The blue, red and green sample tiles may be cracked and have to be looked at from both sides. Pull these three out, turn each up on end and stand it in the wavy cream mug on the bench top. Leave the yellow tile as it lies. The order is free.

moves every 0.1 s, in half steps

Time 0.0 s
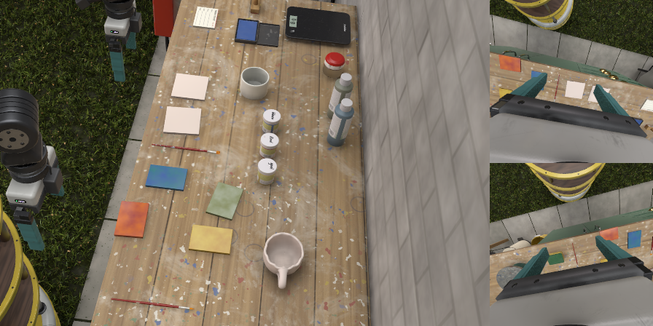C552 R424736396500600500511500599110e337663378 L444746518500600500511500599110e361670491

R498498499 L498498499500500500478
L502504492
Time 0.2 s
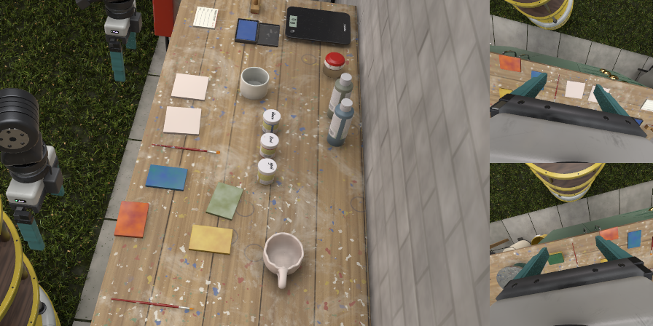C552 R424736396500600500511500599110e337663378 L445746518500600500511500599110e361670491

R496500499 L510512482
L524524466501500503500
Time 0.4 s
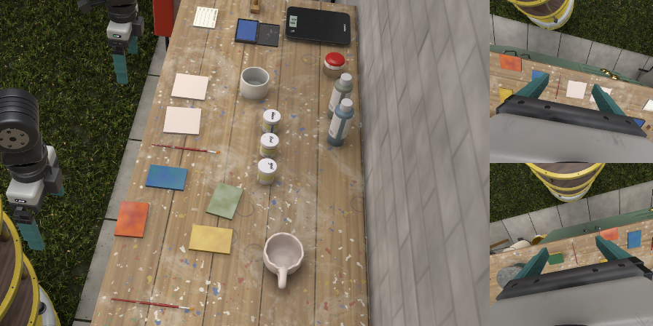C552 R423736396500600500511500599110e337663378 L446748515499600500511500599090e362671490

L538538449
L548552438501500503500
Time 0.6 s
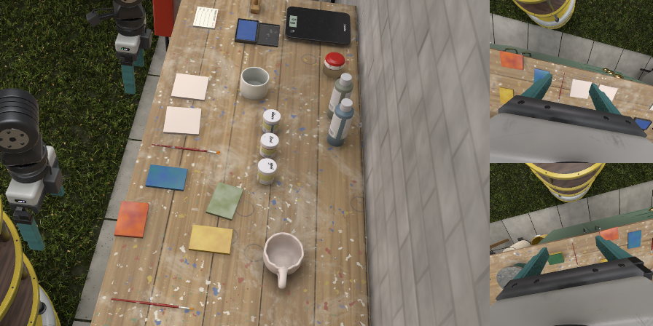C552 R423736396500600500511500599110e337663378 L452754509498600501511500599088e366672489

L549558434499500504500
L548560436499500504500
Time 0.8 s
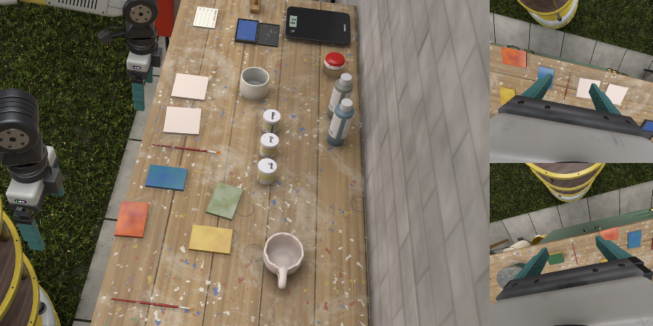C552 R424736396500600500511500599110e337663378 L457760502496600500511500599088e372675488

L548562438
L546566437501500503500
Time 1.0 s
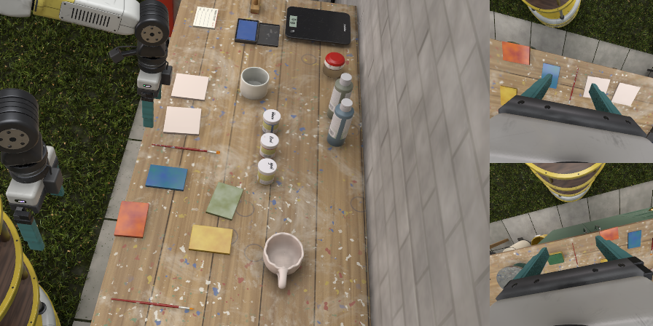C552 R423736396500600500511500599110e337663378 L463768495495600500510500599088e379679486

L545568439
L545570441499500502500
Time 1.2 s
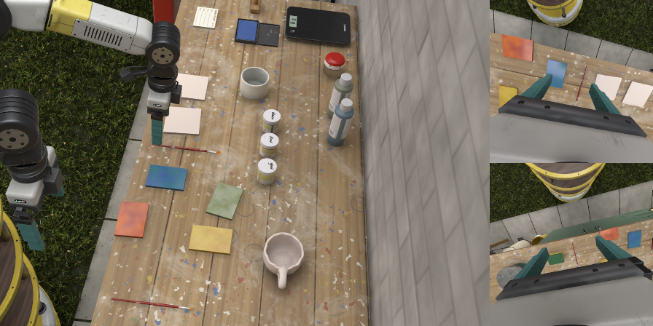C552 R423736396500600500511500599110e337663378 L468776488494600501510500599088e386683484

L544570443499500502500
L540572448501500503500
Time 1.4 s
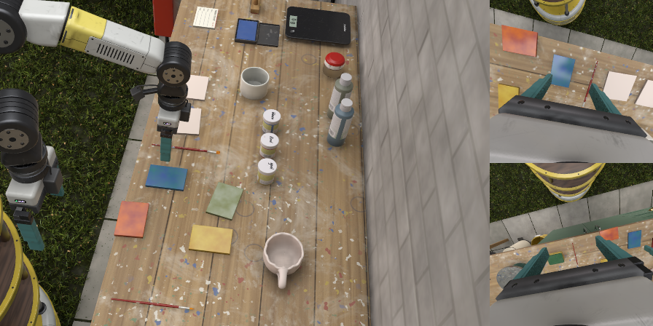C552 R423736396500600500511500599110e337663378 L473784482492600501510500599088e392689481

L537572451501502503500
L529568461499500502500
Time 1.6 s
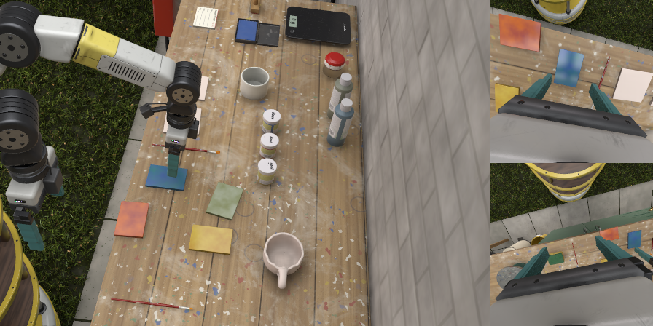C552 R424736396500600500511500599110e337663378 L478792477491600501511500599088e399695478

L519562475499500502500
L509546486
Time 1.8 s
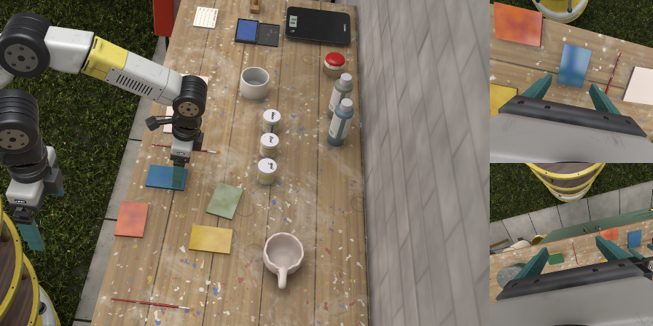C552 R423736396500600500511500599110e337663378 L479799474489599501511500599088e403700477

L502528494
L499512497
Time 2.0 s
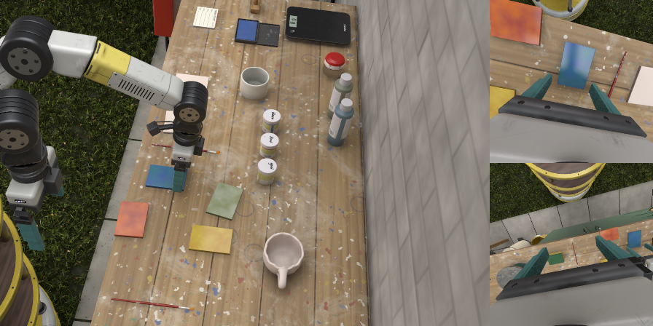C552 R423736396500600500511500599110e337663378 L480801474490599501511500599088e404702476

L498504499
hold
hold
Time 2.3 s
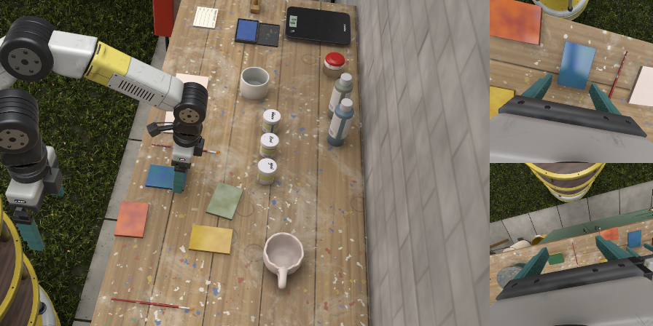C552 R423736396500600500511500599110e337663378 L480802474490599501511500599088e404702476

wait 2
L496498501
L494496500
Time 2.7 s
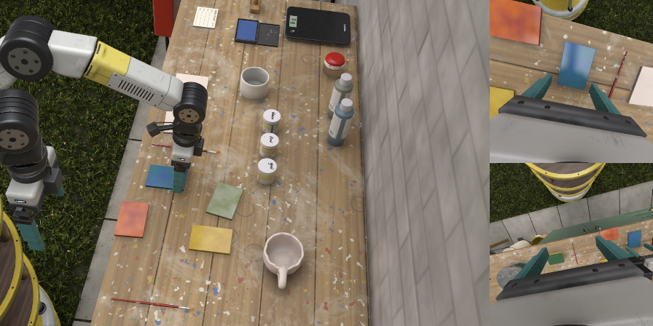C552 R423736396500600500511500599110e337663378 L480802474490599501511500599088e404702476

hold
L498498499
hold
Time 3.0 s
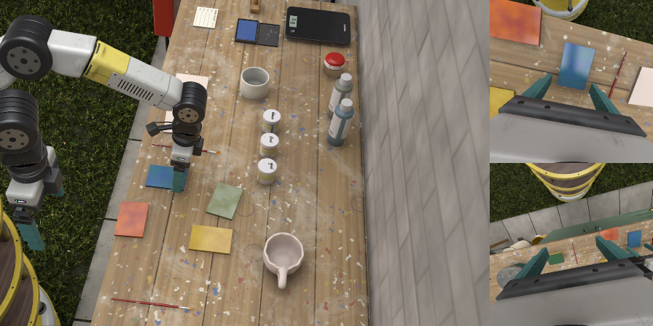C552 R423736396500600500511500599110e337663378 L479802474490599501511500599088e404701476

hold
L498504499
L497516501
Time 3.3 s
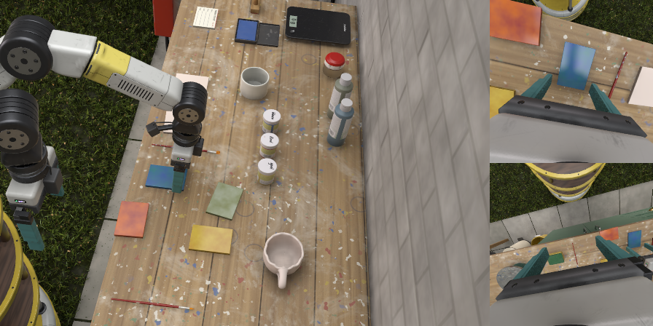C552 R423736396500600500511500599110e337663378 L480802474490599501511500599088e404702476

L497522501
L497522501
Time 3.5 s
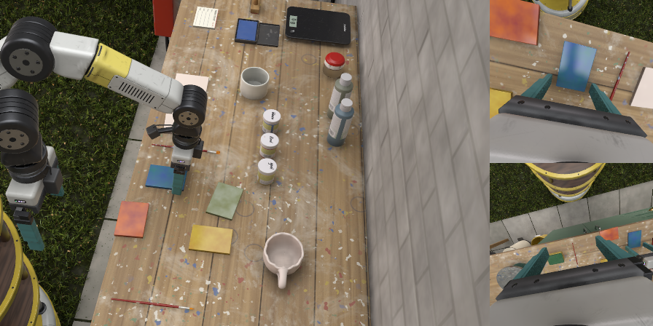C552 R423736396500600500511500599110e337663378 L479805474490599501511500599088e405703476

L497514501
L497504501502500501500
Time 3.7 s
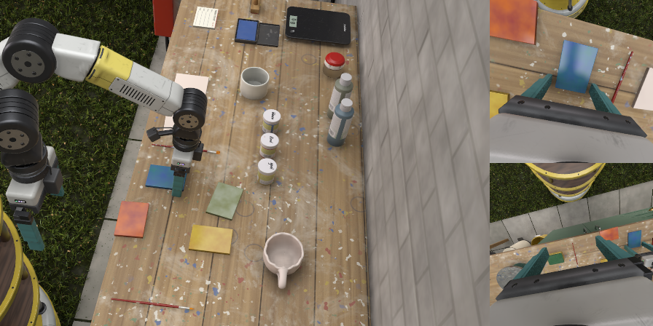C552 R423736396500600500511500599110e337663378 L479807474490599501511500599088e405703476

L498500499502500501472
hold
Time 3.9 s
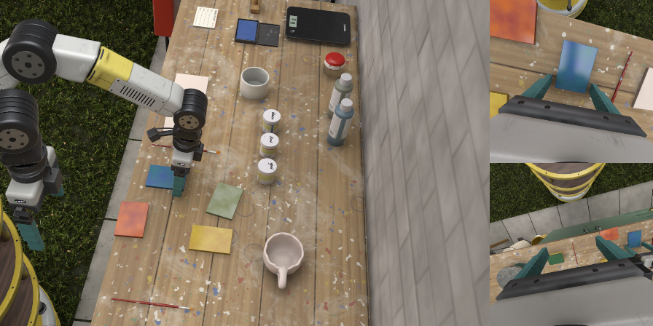C552 R423736396500600500511500599110e337663378 L479807474489599502511499599088e405704476

hold
hold
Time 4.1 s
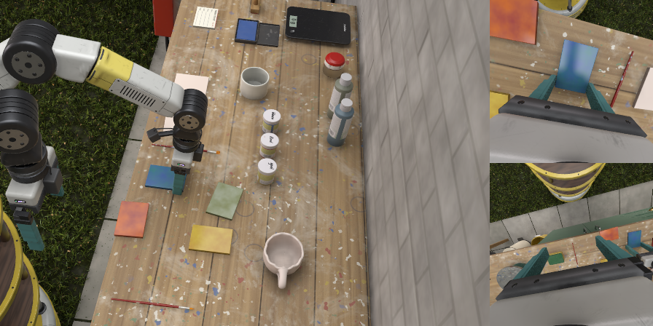C552 R423736396500600500511500599110e337663378 L479807474489599501511500599070e405704476

L497500503500498500500
hold
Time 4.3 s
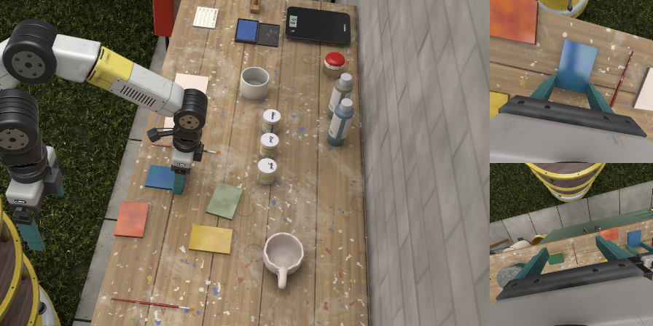C552 R423736396500600500511500599110e337663378 L479807474489599501510500599069e405704476

L497500501
hold
hold
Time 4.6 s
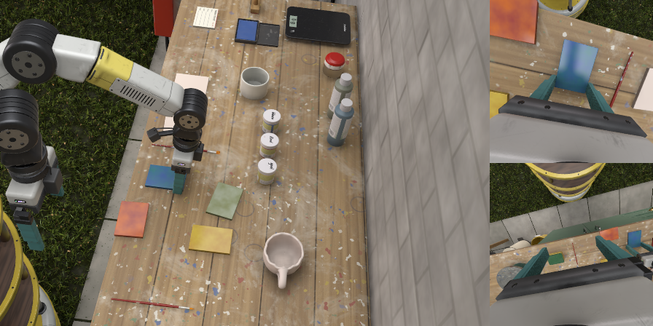C552 R423736396500600500511500599110e337663378 L479807474489599501510500599069e405704476

L498488499501502498500
L499476497499502496500
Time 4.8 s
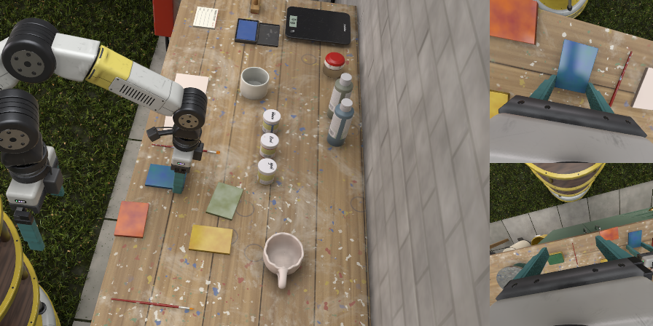C552 R424736396500600500511500599110e337663378 L479805474490600501511500599069e405703476

L505456491495502488500
L512440483492504480500
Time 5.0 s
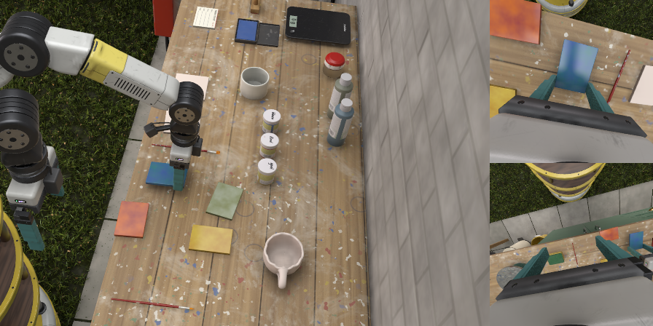C552 R424736396500600500511500599110e337663378 L481800473496600499512501599069e402700477

L524432470490506474500
L537436457488508467500
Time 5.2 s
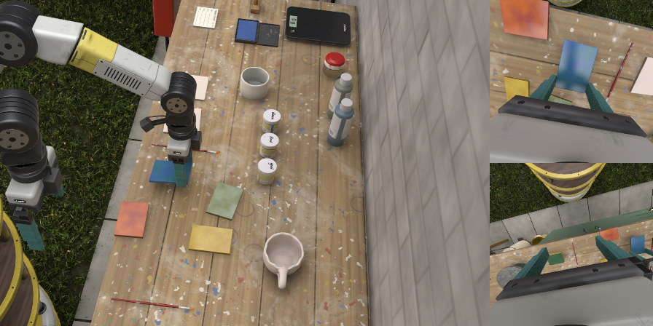C552 R423736396500600500511500599110e337663378 L484793469507600495515504599069e398694478

L551440445488508465500
L563444436488508467500
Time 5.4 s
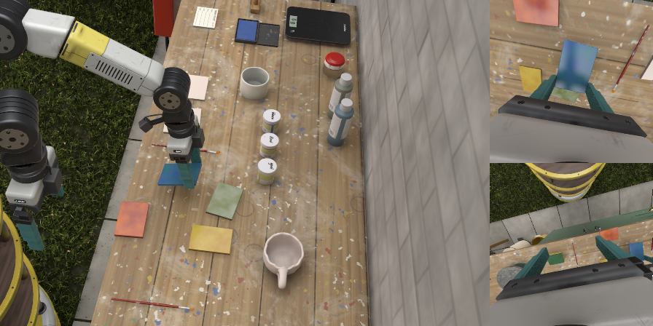C552 R423736396500600500511500599110e337663378 L491787463520597490519506598069e394690478

L572452429490508467500
L576458428490506467500
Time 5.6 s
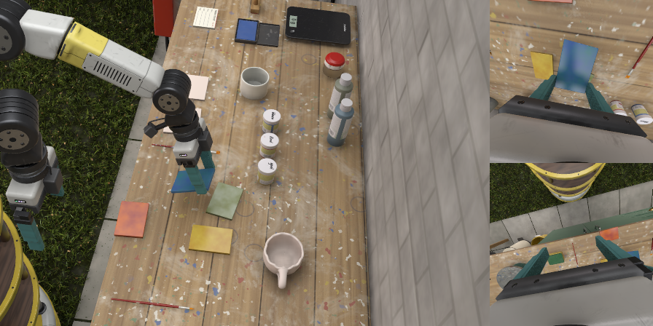C552 R423736396500600500511500599110e337663378 L499782455532594486522507597069e394690477

L579462425490506467500
L582468424492506468500
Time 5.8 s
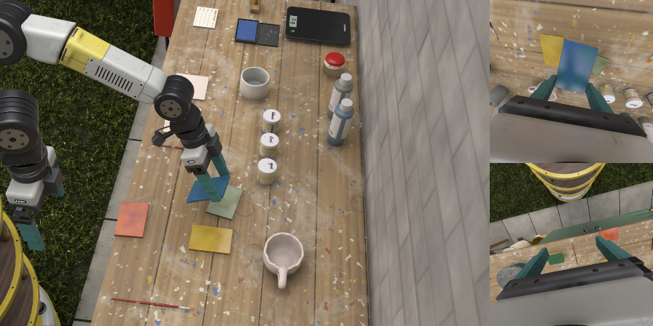C552 R423736396500600500511500599110e337663378 L508778447542589481526508596069e395691475

L584472424493506468500
L584476424493504468500
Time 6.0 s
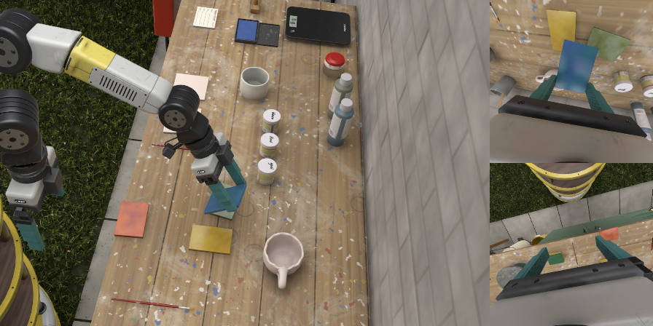C552 R423736396500600500511500599110e337663378 L518775438552583478528507596069e398694472

L586478425493504468500
L587480427494506467500
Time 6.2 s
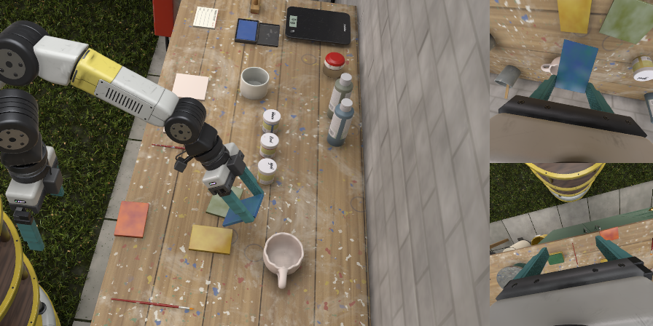C552 R423736396500600500511500599110e337663378 L528773430561576475531506595069e402698468

L588484430493506464500
L587486434493504464500
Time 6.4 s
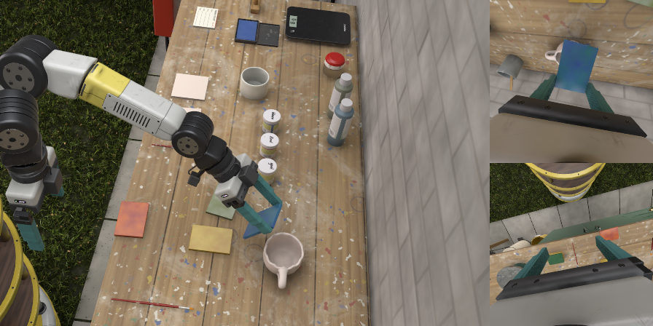C552 R423736396500600500511500599110e337663378 L535772424567569473533505594069e406704465

L582490441492504466500
L574492448494504467500
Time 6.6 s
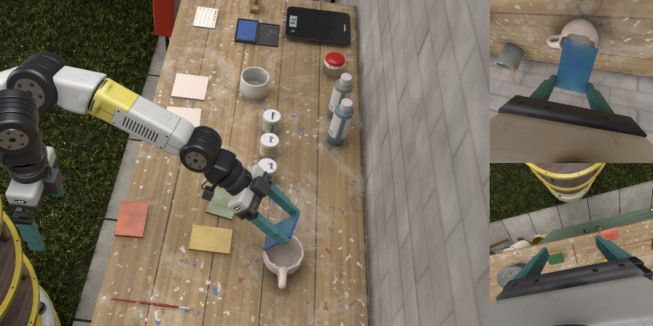C552 R423736396500600500511500599110e337663378 L547771416577556469536503593069e410711462

L553496467496502473500
L530498478497500482500
